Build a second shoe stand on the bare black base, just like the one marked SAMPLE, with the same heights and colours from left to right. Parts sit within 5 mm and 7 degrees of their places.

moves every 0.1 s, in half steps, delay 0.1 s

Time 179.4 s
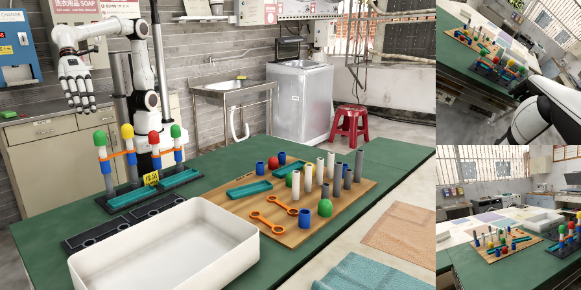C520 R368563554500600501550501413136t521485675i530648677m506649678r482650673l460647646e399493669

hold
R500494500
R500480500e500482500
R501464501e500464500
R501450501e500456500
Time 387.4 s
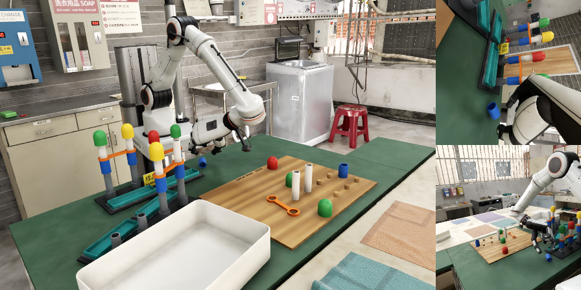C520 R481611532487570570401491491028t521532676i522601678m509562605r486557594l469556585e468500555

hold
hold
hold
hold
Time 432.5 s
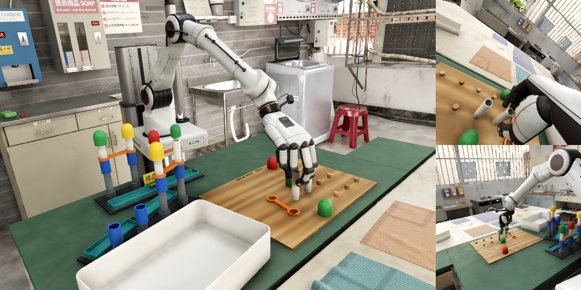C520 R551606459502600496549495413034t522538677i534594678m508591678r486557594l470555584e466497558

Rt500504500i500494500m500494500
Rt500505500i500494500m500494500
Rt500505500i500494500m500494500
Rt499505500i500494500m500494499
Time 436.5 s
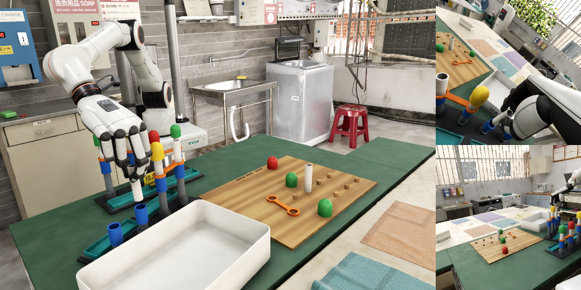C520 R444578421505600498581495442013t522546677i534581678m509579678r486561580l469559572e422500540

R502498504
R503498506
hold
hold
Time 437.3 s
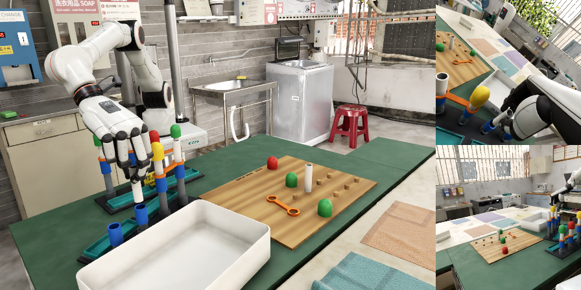C520 R445581421503600501581498441013t522546677i534581678m509579678r486561580l469559572e422502538

R501516499503500503500
R500514503
R502518504
R500524503
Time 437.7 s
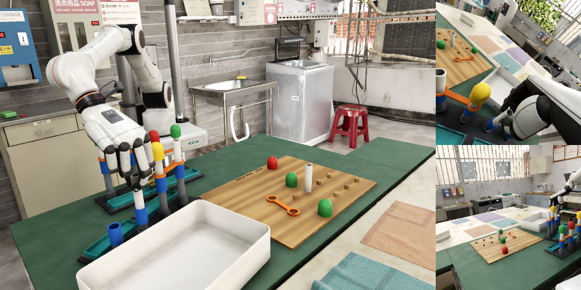C520 R445585421502600503581500441013t522546677i534581678m509579678r486561580l469559572e423504536

R500526503
R501518501
hold
Rt500510498m500496499
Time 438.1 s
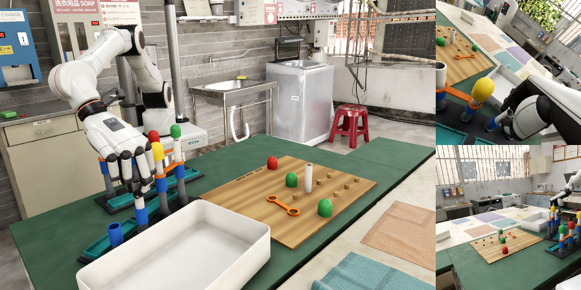C520 R445589421502600503581500441012t522546677i534580678m509579678r486561580l469559572e423504536

Rt500511497i499496498
Rt500509498i500497499
R499502504t500502499i500499500m500498499
R499500504t500499500i500501500m500500499
Rt500498500m500501500
R500494503t500498500i500502500m500502500
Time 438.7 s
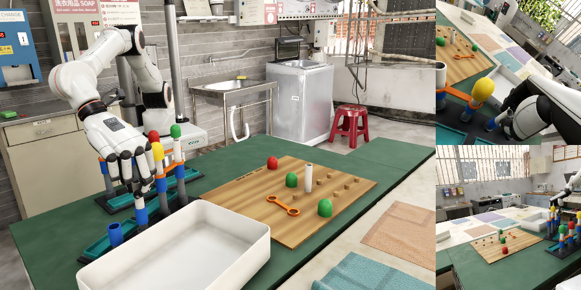C520 R445589421502600503581500441015t522545677i534581678m509580677r486561580l469559572e422504536

R500466503t500498500i500503500m500503500
R502432504t500495500i500507500m500507500r500499502l500499502
R512408508t500491500i500513500m500514500r500498506
R526402516500502500500t500488500i500516500m500517500r500499504l501497507
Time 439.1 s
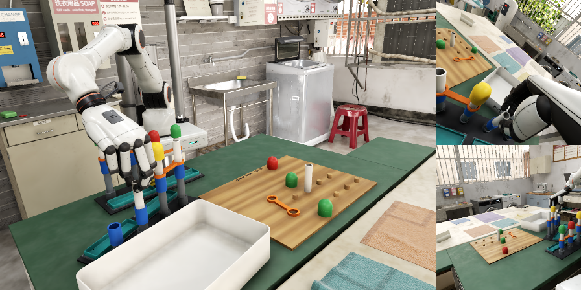C520 R445580421502600503581500441025t521540677i534587678m509586678r486560581l468559573e423502538

R549406523500504500500t500492500r500498509l501499504
R569422534500504500500t500498500l501498507
R585442540500506500500r500499506l501499506
R595456544500508500500r500500503l501498504
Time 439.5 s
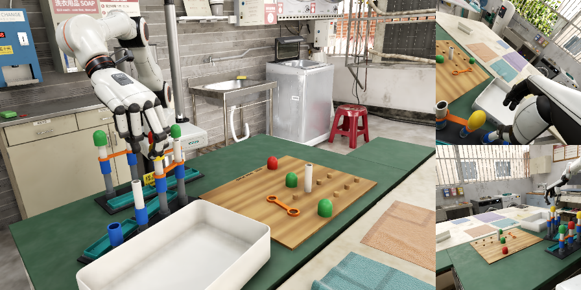C520 R458562426503600502579499439048t521531677i534601678m509601678r486557591l469556581e428494546

R600470545499508499500l501500502
R598480544497508500500r500500501
R600486545497508500500
R603490548499510499500
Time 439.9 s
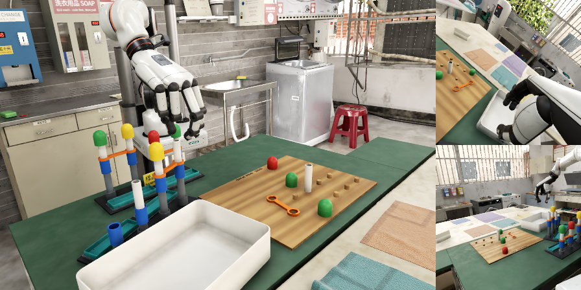C520 R479556435502600501575499434048t521532677i534601678m509601678r486558593l470555584e435488556

R603494548499512499500
R603498548497512497500
R601502547497510497500
R598504547499510499500
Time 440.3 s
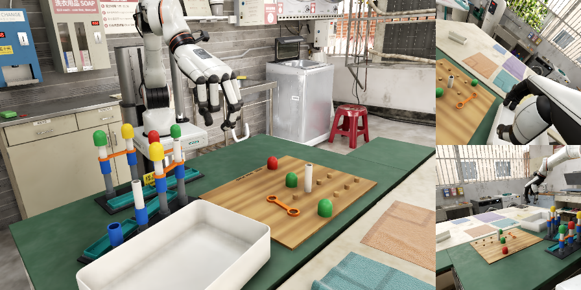C520 R502556444503600500569498427048t521532677i534601678m509601678r486558594l470555584e441485564

R600508545499510499500
R601512547496510499500
R600518545496510499500
R600522545497510497500
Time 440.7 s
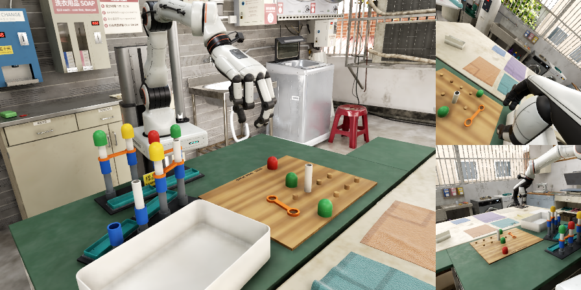C520 R524558453502600498563497422048t521532677i534601678m509601678r486558594l470555584e448484568

R595530544499510499500
R592536544499508499500
R588548540499508499500
R582558538499506499500
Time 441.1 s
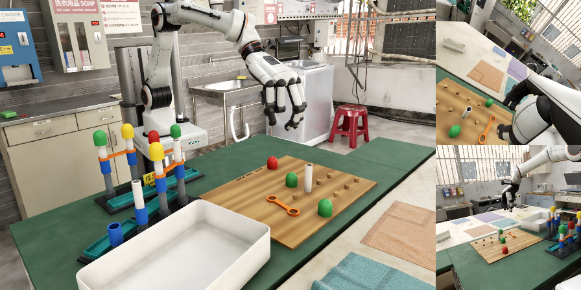C520 R545566462502600497557496418048t521532677i534601678m509601678r486558594l470555584e456487568

R572572534499504499500
R559580527499504499500
R542586519
R526584513500502497500
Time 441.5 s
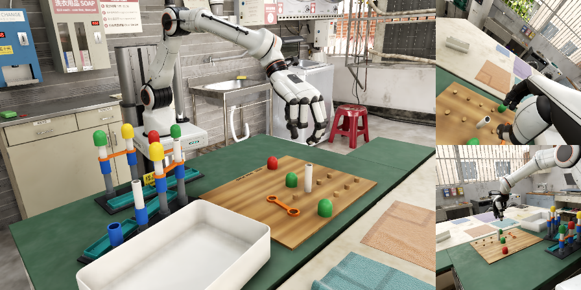C520 R561582469502600496554496416048t521532677i534601678m509601678r486558594l470555584e466492565

R510566507
R501546501
R497524500
hold
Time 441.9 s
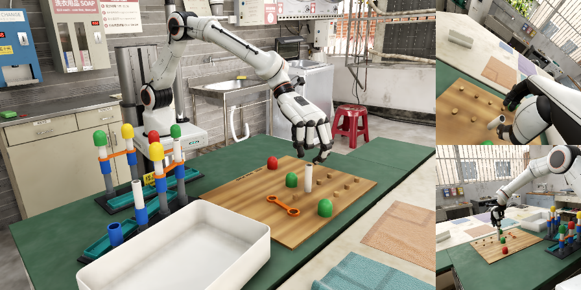C520 R563596470502600496553496415048t521532677i534601678m509601678r486558594l470555584e469495563

R497496500499500499500
hold
hold
hold
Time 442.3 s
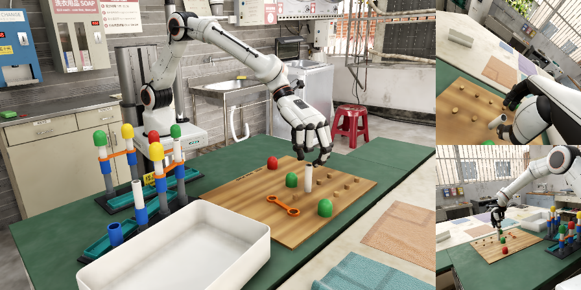C520 R564596470503600496553495415048t521532677i534601678m509601678r486558594l470555584e469495563

hold
R494496500
R493496499
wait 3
R497520503t500506500i500496500m500496500
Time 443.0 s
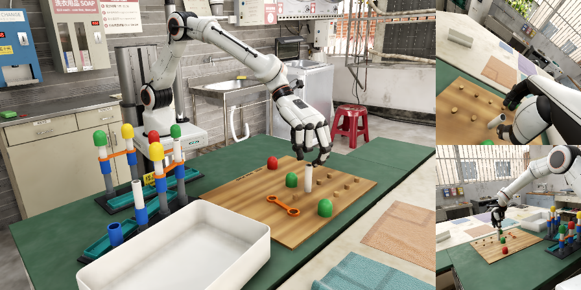C520 R563596470503600496553495415048t521532677i534601678m509601678r486558594l470555584e468495564

R497542503
R497548503t500505500i500496500m500496500
R497534500t500505500i500496500m500496500
R497516500t500504500i500496500m500496500
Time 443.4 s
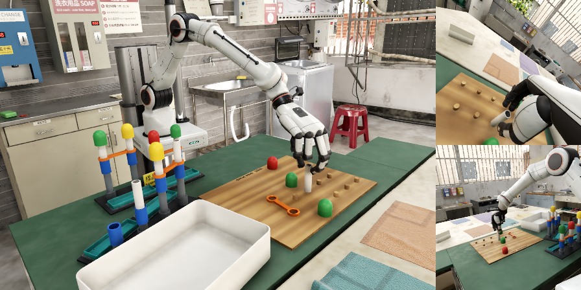C520 R563604470502600496553495415037t522538677i534597678m509597678r486558594l470555584e470497562

R497504500t500505500i500496500m500496500
Rt500505500i500496500m500496500
Rt500504500i500496500m500496500
Rt500505500i500495500m500496500
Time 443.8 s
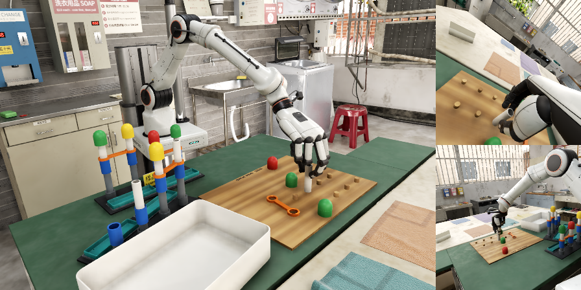C520 R563606470503600496553495415025t522545677i534591678m509591678r486558594l470555584e471497562

Rt500505500i500495500m500496500
Rt500505500i500495500m500496500
R499494501t499505500i500495500m500495500
R499478501t499500500i500495500m500501500
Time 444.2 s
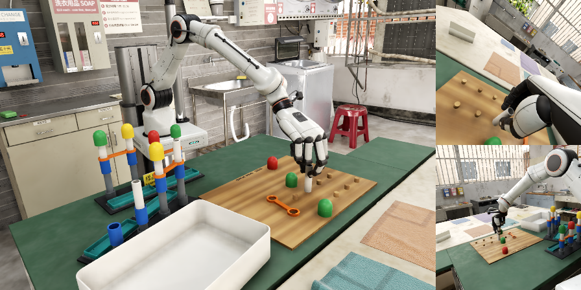C520 R563606470503600496553495415015t522550677i534585678m509587678r486558594l470555584e471497562

R494458500t500503499i500499500m500499500
R480436492t501507498i499499499m500497499r500500499l500500499
R461426480t501510497i499498499r500500496l500500496
R438434467500498500500i499497499m500496498l501501496
